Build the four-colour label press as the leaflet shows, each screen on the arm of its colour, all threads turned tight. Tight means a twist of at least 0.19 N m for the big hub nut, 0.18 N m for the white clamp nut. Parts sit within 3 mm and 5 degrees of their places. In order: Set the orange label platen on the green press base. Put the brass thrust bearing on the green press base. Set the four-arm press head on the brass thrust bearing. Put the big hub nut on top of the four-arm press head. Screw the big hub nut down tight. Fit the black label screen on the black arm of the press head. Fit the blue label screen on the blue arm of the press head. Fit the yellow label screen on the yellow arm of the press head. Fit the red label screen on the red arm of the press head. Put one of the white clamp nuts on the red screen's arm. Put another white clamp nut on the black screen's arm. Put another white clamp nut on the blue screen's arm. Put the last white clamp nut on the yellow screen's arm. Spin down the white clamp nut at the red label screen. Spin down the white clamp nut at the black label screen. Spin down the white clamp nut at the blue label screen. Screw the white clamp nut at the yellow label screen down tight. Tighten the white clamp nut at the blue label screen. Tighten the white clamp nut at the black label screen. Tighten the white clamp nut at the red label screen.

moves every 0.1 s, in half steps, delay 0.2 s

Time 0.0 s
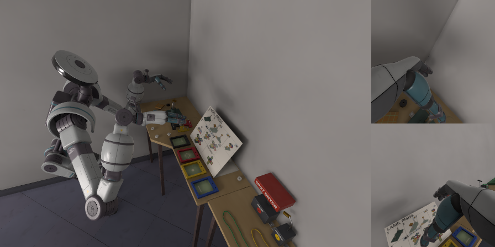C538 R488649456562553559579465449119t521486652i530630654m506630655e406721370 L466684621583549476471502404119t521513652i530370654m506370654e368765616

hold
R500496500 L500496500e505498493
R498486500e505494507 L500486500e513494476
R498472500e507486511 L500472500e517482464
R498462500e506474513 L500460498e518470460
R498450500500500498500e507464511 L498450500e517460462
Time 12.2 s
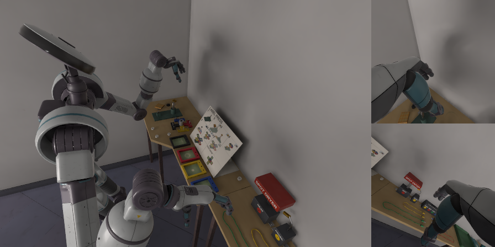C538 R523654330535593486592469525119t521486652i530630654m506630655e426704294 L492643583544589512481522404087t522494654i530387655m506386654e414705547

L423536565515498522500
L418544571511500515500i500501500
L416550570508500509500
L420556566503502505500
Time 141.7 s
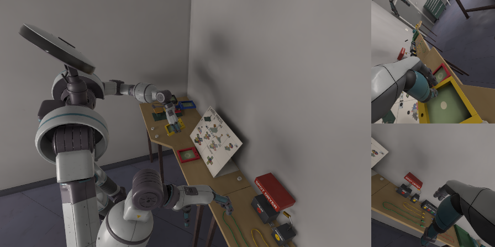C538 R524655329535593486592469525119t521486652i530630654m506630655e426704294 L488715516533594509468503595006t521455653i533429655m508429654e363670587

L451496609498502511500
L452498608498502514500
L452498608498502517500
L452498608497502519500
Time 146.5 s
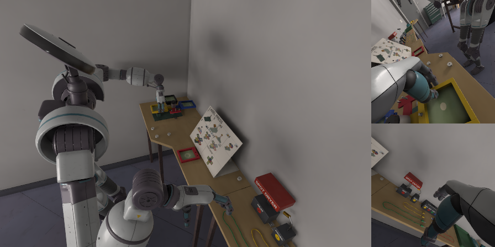C538 R524655329535593486592469525119t521486652i530630654m506630655e426704294 L453725587499600501467498594011t520459653i534427655m509426655e343649592

hold
L500494500
L500482500t500499500
L500464500
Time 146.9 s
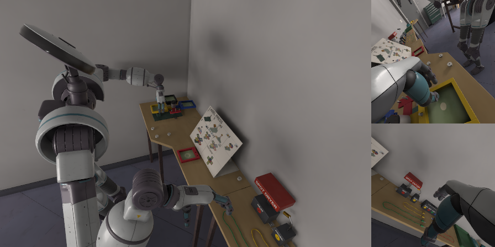C538 R524655329535593486592469525119t521486652i530630654m506630655e426704294 L453725587499600501467498594025t521465653i534420654m509419654e343649592

L500448500
L501450501
L501472501497500500500
L501494499
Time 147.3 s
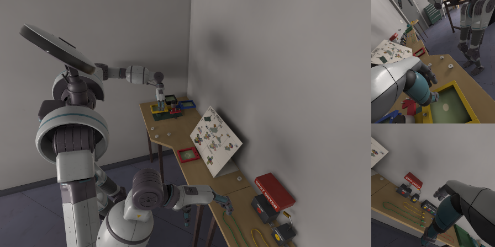C538 R524655329535593486592469525119t521486652i530630654m506630655e426704294 L453717587499600502467498594024t521464653i534420654m509419654e341646593

hold
L500500500
hold
hold
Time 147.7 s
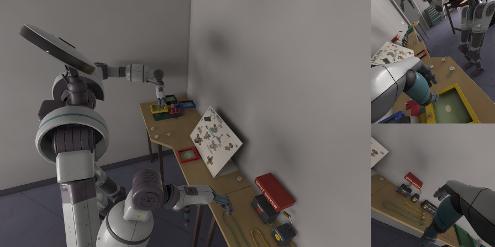C538 R524655329535593486592469525119t521486652i530630654m506630655e426704294 L453715587499600500467499594024t521464653i534420654m509419654e342646593

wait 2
L513500477501500496500t500502500i500498500m500499500
L527502449504500490500
L539502420507500483500
L545500404507500477500e496498499
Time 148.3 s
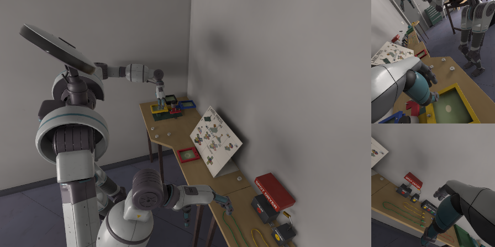C538 R524655329535593486592469525119t521486652i530630654m506630655e426704294 L455715584501600501467500594026t521465653i534419654m509419654e342647593

L551500395507500474500e501504499
L552502394508500475500e507514498
L552506394507500477500
L555504393506500478500
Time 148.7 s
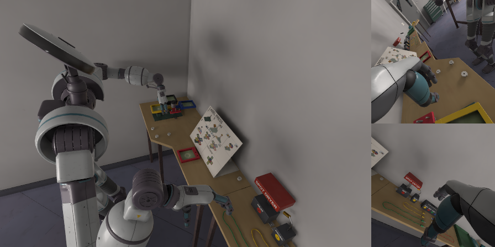C538 R524655329535593486592469525119t521486652i530630654m506630655e426704294 L465716565516598507467499594028t521466653i534418654m509418654e342648592

L555504393505500483500
L556504392505500486500
L556504392504500490500
L555506393502500494500
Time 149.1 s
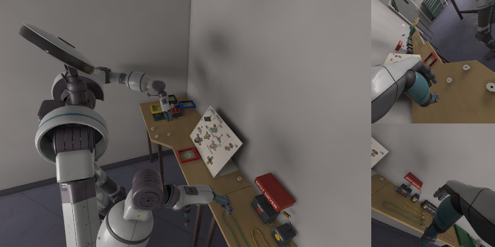C538 R524655329535593486592469525119t521486652i530630654m506630655e426704294 L477717544528595512466498594028t521466653i534418654m509418654e351659591

L556506395500500497500
L556506395497500500500
L558508396496500504500e597560466
L558510396495500506500
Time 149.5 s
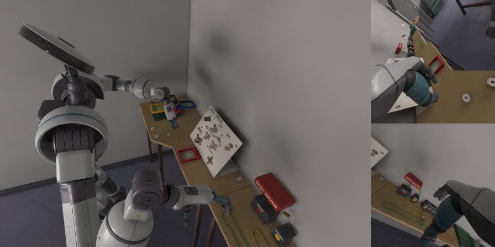C538 R524655329535593486592469525119t521486652i530630654m506630655e426704294 L489718522531594513466498594028t521466653i534418654m509418654e368673586

L558510396493500507500
L558510396492500506500
L556514398491500508500
L555518399489502506500
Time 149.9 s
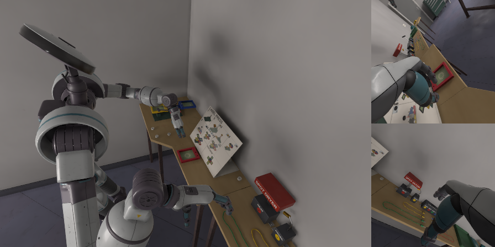C538 R524655329535593486592469525119t521486652i530630654m506630655e426704294 L501720501526596510466500594028t521466653i534418654m509418654e389684577

L554524401490502505500
L551528406492500503500
L540536425493500502500
L527538449494500500500
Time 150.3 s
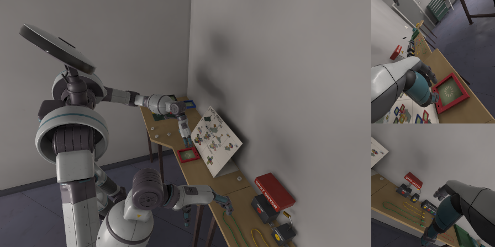C538 R524655329535593486592469525119t521486652i530630654m506630655e426704294 L513724480521598503467504594028t521466653i534418654m509418654e406693564

L513528477
hold
hold
L500500500
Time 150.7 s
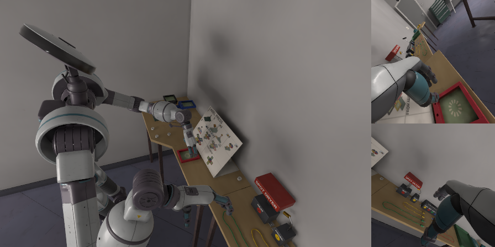C538 R524655329535593486592469525119t521486652i530630654m506630655e426704294 L518731471520598500467507594028t521466653i534418654m509418654e410697559

hold
hold
hold
hold
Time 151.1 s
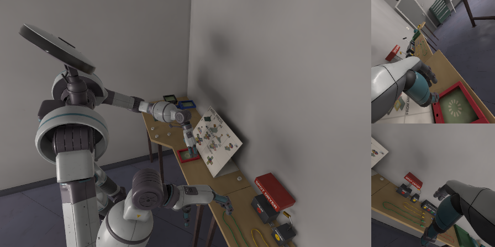C538 R524655329535593486592469525119t521486652i530630654m506630655e426704294 L518731471521598500467507594028t521466653i534418654m509418654e410697559

L500514500499502513500
L501528499500504524500
L504538498502504528500
L503542500501502525500
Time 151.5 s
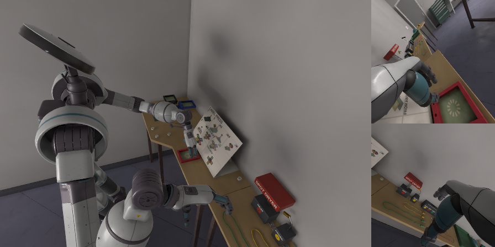C538 R523655329535593486592469525119t521486652i530630654m506630655e426704294 L518733471513599499467505594028t521466653i534418654m509418654e413697557

L503542500501502517500
L499540501
L499532501
L499524499
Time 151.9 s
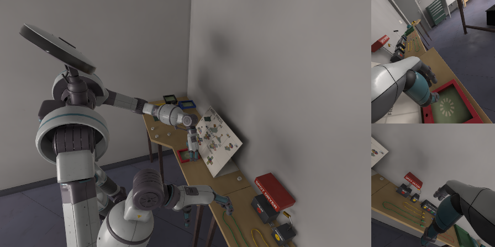C538 R524655329535593486592469525119t521486652i530630654m506630655e426704294 L518742471500600500469500595028t521466653i534418654m509418654e417697554

L501514499
hold
hold
hold
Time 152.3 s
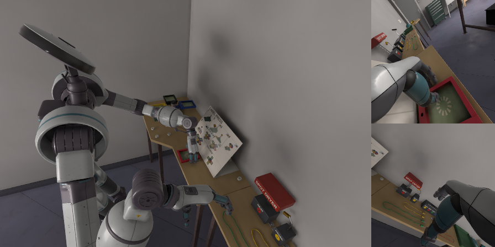C538 R524655329535593486592469525119t521486652i530630654m506630655e426704294 L518745471500600500469500595028t521466653i534418654m509418654e416699553

hold
Lt500497500i500503500m500503500
Lt500495500i500504500m500505500
Li500504500m500505500
Lt500496500i500505500m500505500
Lt500496500i500505500m500505500
